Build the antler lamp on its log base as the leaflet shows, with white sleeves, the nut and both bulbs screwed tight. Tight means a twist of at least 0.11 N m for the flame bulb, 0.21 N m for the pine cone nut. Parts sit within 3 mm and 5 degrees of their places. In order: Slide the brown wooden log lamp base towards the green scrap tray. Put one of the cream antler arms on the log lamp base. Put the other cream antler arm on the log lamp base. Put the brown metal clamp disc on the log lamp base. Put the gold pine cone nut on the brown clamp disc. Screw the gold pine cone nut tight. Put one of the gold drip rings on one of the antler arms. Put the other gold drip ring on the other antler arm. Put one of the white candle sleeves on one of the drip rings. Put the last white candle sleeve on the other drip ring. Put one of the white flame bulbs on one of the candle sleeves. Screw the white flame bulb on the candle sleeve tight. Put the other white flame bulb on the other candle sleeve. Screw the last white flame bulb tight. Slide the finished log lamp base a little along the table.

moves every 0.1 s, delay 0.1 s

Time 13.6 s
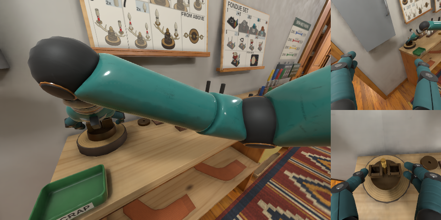C525 R453546321465569563587500549080t500451646i512548647m488548647e544528291 L399480184495520598591541497126t500575645i512426647m488426647e427537136 E471525

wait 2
Rt500505500i500496500m500496500
Ri500495500m500495500
Rt500505500i500495500m500495500
Ri500495500m500495500
Ri500495500m500495500
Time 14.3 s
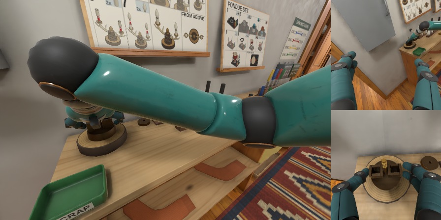C525 R453545321465569563587500549072t500455646i512544647m488544647e544528291 L399480184495520598591541497126t500575645i512426647m488426647e427537136 E471525

Rt500504500i500495500m500495500
Ri500495500m500495500
Rt500501500i500499500m500499500
Rt500511498i500492499m500492499
Rt500522496i500483498m500483498
Rt500530493i500477496m500477496
hold
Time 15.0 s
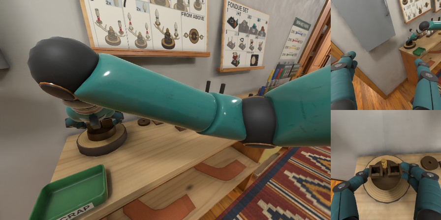C525 R453546321465569563587500549062t500459645i512538646m488539646e544528291 L399480184495520598591541497126t500575645i512426647m488426647e427537136 E471525

Rt500531492i500476495m500476495
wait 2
R501499500
R502499499
R503498499
R504497498499499500500
R504496498
R504496498
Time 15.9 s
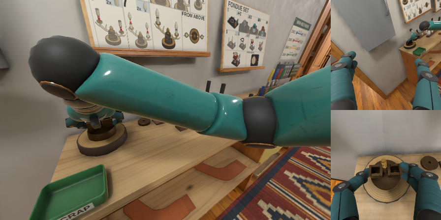C525 R453545321465570562587500550062t500459645i512538647m488538647e545528291 L399480184495520598591541497126t500575645i512426647m488426647e427537136 E471525

hold
hold
R502496499
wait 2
R503495499
R505495498
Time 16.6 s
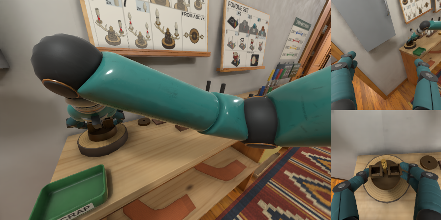C525 R454545320464570562587500550062t500459645i512538647m488538647e545528291 L399480184495520598591541497126t500575645i512426647m488426647e427537136 E471525

R508495496501501501500
R511494495
R514494493501501501500
R516494492e513502502
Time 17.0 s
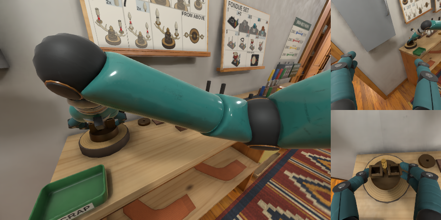C525 R456545319465570562587500550062t500459645i512538647m488538647e547529291 L399480184495520598591541497126t500575645i512426647m488426647e427537136 E471525

R517495491
R518495491
R518494491
R518495491
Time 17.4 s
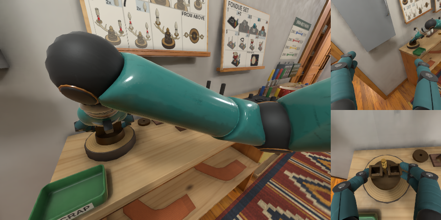C525 R462545316465569563587500549062t500459645i512538647m488538647e553530291 L399480184495520598591541497126t500575645i512426647m488426647e427537136 E471525

R516495492
R515496492e510507494
R512496494e508509491
R510497495e506508491
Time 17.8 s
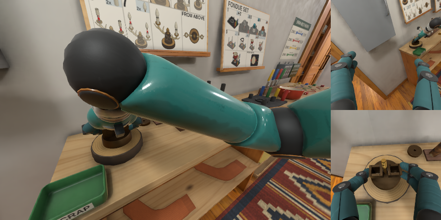C525 R469545313464569563587500549062t500459645i512538647m488538647e558534288 L399480184495520598591541497126t500575645i512426647m488426647e427537136 E471525

R508497496e505505495
R506498497
hold
hold
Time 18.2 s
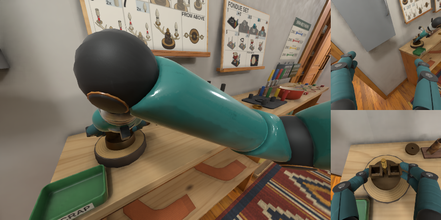C525 R471546312464569563587500549062t500459645i512538647m488538647e559535287 L399480184495520598591541496126t500575645i512426647m488426647e427538136 E471525

R503497498
hold
R500500500500500500500
R500500500
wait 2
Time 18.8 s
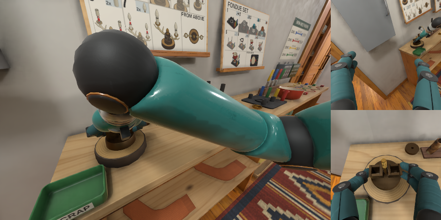C525 R471546312464569563587500549062t500459645i512538647m488538646e559535287 L399480184495520598591541497126t500575645i512426647m488426647e427538136 E471525

Rt500526494i500480496m500480496
R502498499t500511499i500491499m500491499
R503498499t500499500i500501500m500501500
R503497499t500499500i500502500m500502500
Rt500498500i500504500m500504500
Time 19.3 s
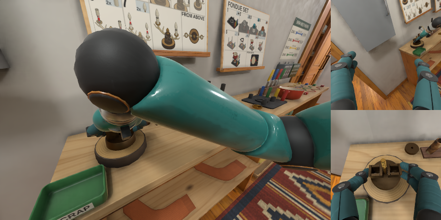C525 R471545312464569563587500549064t500457645i512538647m488539647e559535287 L399480184495520598591541496126t500575645i512426647m488426647e427537136 E471525

R501499499t500498500i500504500m500504500
Rt500496500i500507500m500507500
Rt500496500m500505500
hold
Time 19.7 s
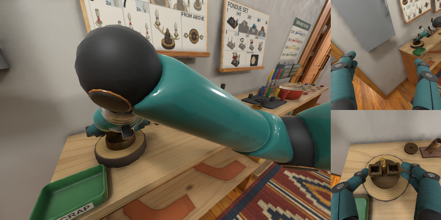C525 R472545311465569563587500549075t500453645i512544647m488545647e560535287 L399480184495520598591541497126t500575645i512426647m488426647e427538136 E471525

Rt500499500
Rt500501500
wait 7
R502496497t500507500i500493500m500493500
R504492494t500512500i500488500m500488500
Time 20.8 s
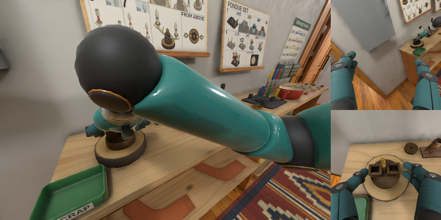C525 R472545311465569563587500549077t500452645i512547647m488546647e559535287 L399480184495520598591541497126t500575645i512426647m488426647e427538136 E471525

R506486489t500511500i500488500m500488500
R507482489t500498500i500488500m500488500
R501481502i500488500m500488500e493493507
R492484518500501500500i500488500m500488500e491488512
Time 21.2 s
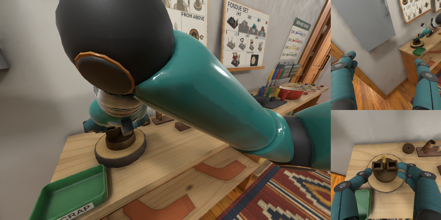C525 R474539307464569563587500550057t500458646i512533647m488532647e558535287 L399480184495520598591541497126t500575645i512426647m488426647e427538136 E471525

R489491536i500488500m500488500e494486514
R491500547499501500500i500488500m500488500e501488513
R500509552499501500500t500506500i500498499m500498499e512491511
R509517553499500500500t500517498i500493497m500493497e521494508
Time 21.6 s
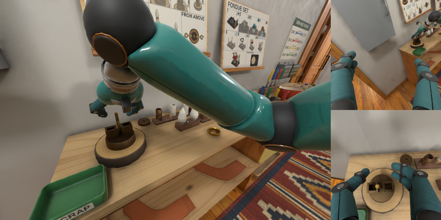C525 R470536324466570563588500548047t500454646i512519647m488518647e556530292 L399480184495520598591541496126t500575645i512426647m488426647e427538136 E471525

R516524548t500507500i500496500m500497500e526498504
R519526540t500510500i500497501e526501501
R515522528t500511501e520501499
R510514517t500512500i500499500
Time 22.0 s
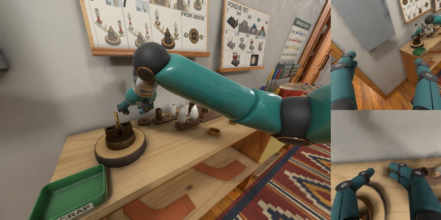C525 R477547344466571562588500548029t500469645i512515647m488515647e567529294 L399480184495520598591541497126t500575645i512426647m488426647e427537136 E471525

R505506508t500512500i500499500
Rt500505499i500497499m500497499
R500500500t500512495i500490496m500489496
Rt500503500i500500501m500500501
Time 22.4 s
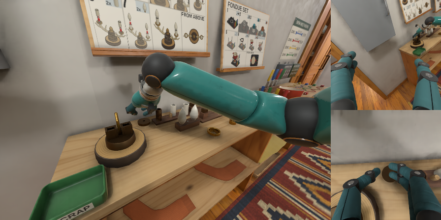C525 R479549346466570562588500548017t500480645i512513646m488514646e569529294 L399480184495520598591541497126t500575645i512426647m488426647e427538136 E471525

Rt500502501i500503501m500503501
Rt500499503
R499502501t500502499i500498499m500498499
R498506503t500511495i500491496m500491496
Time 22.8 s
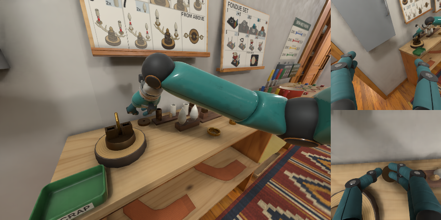C525 R479549346466570562588500548013t500483645i512514646m488514646e569529294 L399480184495520598591541497126t500575645i512426647m488426647e427538136 E471525

R496510505t500501500i500501500m500501500
R495513506500499499500t500498502
R496512505
R498508503i500503501
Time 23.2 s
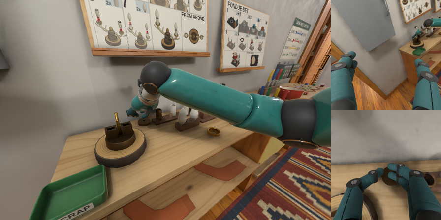C525 R477554348466571562587500549010t500486645i512513646m488513646e568529293 L399480184495520598591541497126t500575645i512426647m488426647e427538136 E471525

R499505501
hold
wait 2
R500501500
R500502501
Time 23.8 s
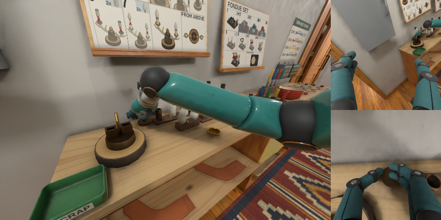C525 R477555348466571562587500549012t500485645i512514646m488514646e567530293 L399480184495520598591541497126t500575645i512426647m488426647e427538136 E471525

R500503500500501501500
R500504500
R500505500500500500500
R500506500
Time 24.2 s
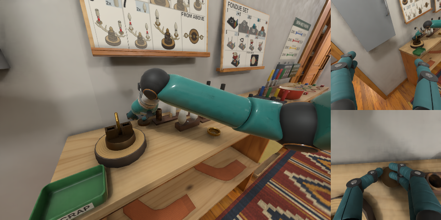C525 R477556349466570562588500548012t500485645i512514646m488514646e567531292 L399480184495520598591541497126t500575645i512426647m488426647e427538136 E471525

R500500500m500501501
hold
hold
Rm500501501
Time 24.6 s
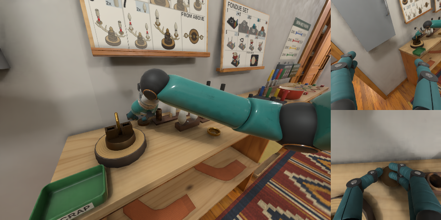C525 R477556349466571562588500548012t500485645i512514646m488514646e567531292 L399480184495520598591541496126t500575645i512426647m488426647e427538136 E471525

Rm500502501
hold
R501500500m500502501
R502501498
R503502494m500502501
R506502490
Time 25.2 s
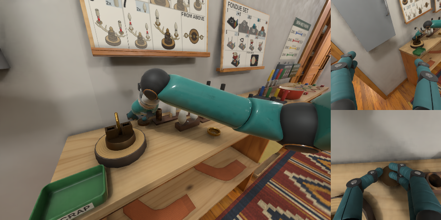C525 R477556348466570562588500548012t500485645i512514646m488514647e567531292 L399480184495520598591541497126t500575645i512426647m488426647e427538136 E471525

R508502486
R511503483
R513502482
R514502483
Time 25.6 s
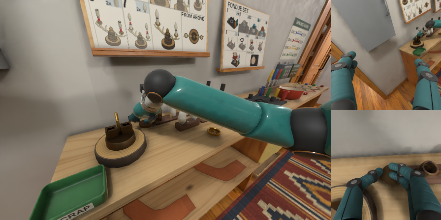C525 R481556342465570562587500548013t500485645i512514646m488515647e572534289 L399480184495520598591541497126t500575645i512426647m488426647e427538136 E471525

R515502485
R517502486
R519502487
R519502488
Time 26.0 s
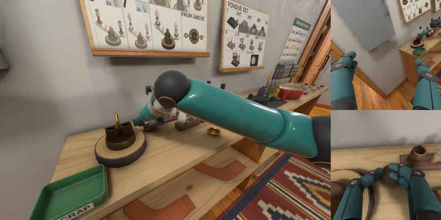C525 R487556336465570562587500549012t500485645i512514646m488514647e579536285 L399480184495520598591541497126t500575645i512426647m488426647e427538136 E471525

R519502489
R519502489
R519502488
R519502487m500502500
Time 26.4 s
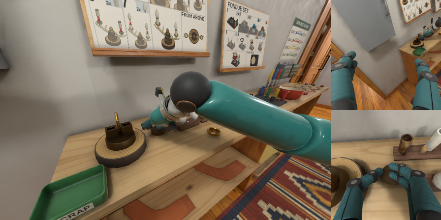C525 R495556331465570562587500549012t500485645i512514646m488514647e587537281 L399480184495520598591541497126t500575645i512426647m488426647e427538136 E471525

R519502487
R518502486
R517502485
R516502484
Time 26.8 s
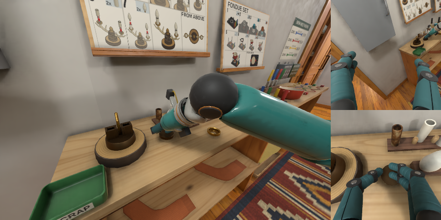C525 R503556325465570562587500548012t500485645i512514646m488514646e594537276 L399480184495520598591541497126t500575645i512426647m488426647e427538136 E471525

R515502484m500502501
R513502485
R510502488
R506502492m500502501
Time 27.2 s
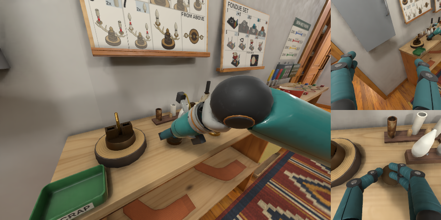C525 R508556319465570562587500548012t500485645i512514646m488515646e599538272 L399480184495520598591541497126t500575645i512426647m488426647e427538136 E471525

R504502495
hold
hold
hold
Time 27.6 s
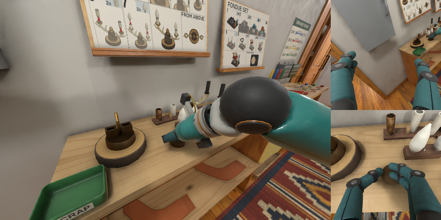C525 R510556317465570562588500548013t500485645i512514646m488515647e600538270 L399480184495520598591541497126t500575645i512426647m488426647e427538136 E471525

R500498500500500500500t500493500i500507500m500509500
R501496499500499500500t500484500i500515500m500520500
R499490501502496501500t500484500i500516500m500523499
R498486504504491503500m500511500
R499490506507483506500m500501500
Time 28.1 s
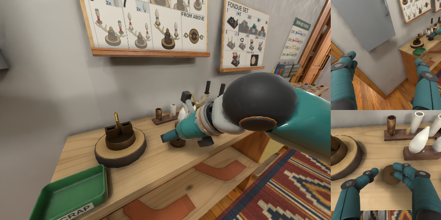C525 R510553317462569562585500552043t500470646i512528646m488533646e603536272 L399480184495520598591541497126t500575645i512426647m488426647e427538136 E471525

R500496504510477508500e545470495
R503496499511475510500e549462494
R505492494510474512500
R506491492508476511500
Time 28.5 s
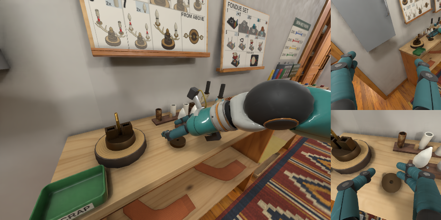C525 R509550318435554554564500577047t500467645i512532646m488532647e622521269 L399480184495520598591541497126t500575645i512426647m488426647e427538136 E471525

R506491492506480510500
R505494495504486508500
R503496497503491506500
R501498498501495503500
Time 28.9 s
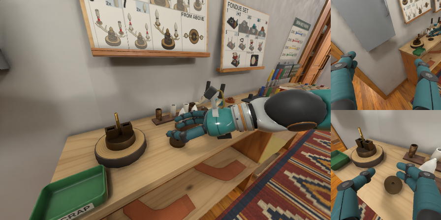C525 R511547314417541538542500591047t500467645i512532646m488532647e630509270 L399480184495520598591541497126t500575645i512426647m488426647e427538136 E471525

hold
hold
hold
R500500500
R498498500502499500500
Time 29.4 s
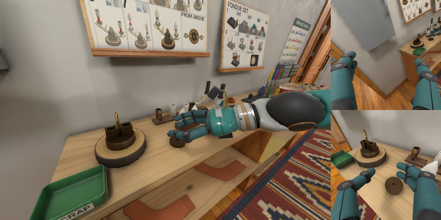C525 R511546314415539536539500592047t500467645i512532646m488532647e630507271 L399480184495520598591541497126t500575645i512426647m488426647e427538136 E471525

R495494501506497501500
R491490501510494501500
R487486501514492501500
R483481500518490501500
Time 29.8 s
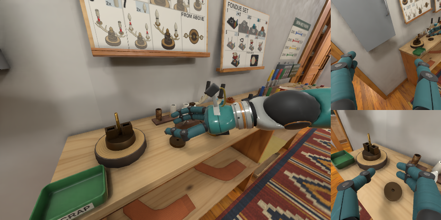C525 R508543314413535534533490594047t500467645i512532646m488532647e630507272 L399480184495520598591541497126t500575645i512426647m488426647e427538136 E471525

R481478498521487502500
R479474496525484502500
R478473493529483502500
R477471490534481503500
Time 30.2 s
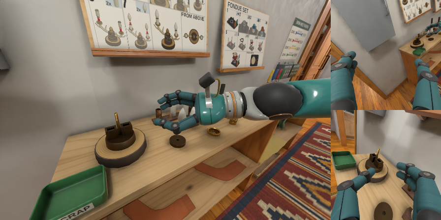C525 R498531312405520523512454588047t500467645i512532646m488532647e625505280 L399480184495520598591541497126t500575645i512426647m488426647e427538136 E471525

R477471485537479503500
R479473481539477503500
R482477478541475502500e485483523
R486481475544474502500e485482522
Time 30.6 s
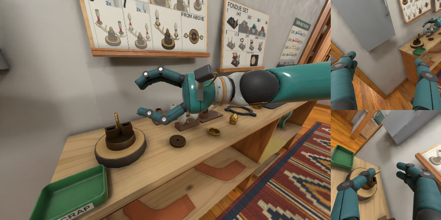C525 R490520306401510502493416554047t500467645i512532646m488532647e620501288 L399480184495520598591541497126t500575645i512426647m488426647e427538136 E471525

R490487474546473502500e485479521
R496493475546471502500e483476521
R501499478547470501500e485473519
R507508484547470500500e485473517
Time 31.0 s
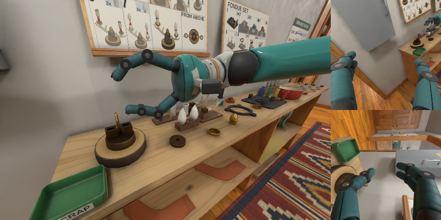C525 R487516293408521466488404474047t500467645i512532646m488532647e612489299 L399480184495520598591541497126t500575645i512426647m488426647e427538136 E471525

R513511491547469499500e486471515
R519515500547468497500e487469513
R523516510545468495500e488469511
R527515520543468493500e488469508
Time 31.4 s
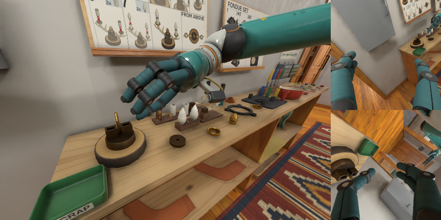C525 R495523292431554452513445418047t500467645i512532646m488532647e607476304 L399480184495520598591541497126t500575645i512426647m488426647e427537136 E471525

R530513529541469490500e490470506
R533508537539470488500e492469504
R535504543536473486500e493471502
R536495547533475485500e494472500
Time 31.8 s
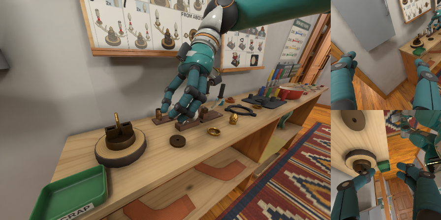C525 R508527305458584466544486411047t500467645i512532646m488532647e604467306 L399480184495520598591541496126t500575645i512426647m488426647e427538136 E471525

R537488548530478484500e496474498
R536484546526481483500e498477497
R534478545524483482500e497478497
R532475542521486483500e498480496
